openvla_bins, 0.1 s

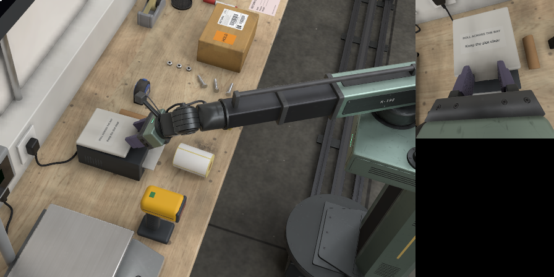R -199 -11 1508, -78 19 60, 30 -73 62, 48. Camera 2213, 10 -62 -78

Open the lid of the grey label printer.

129 124 123 132 120 135 87
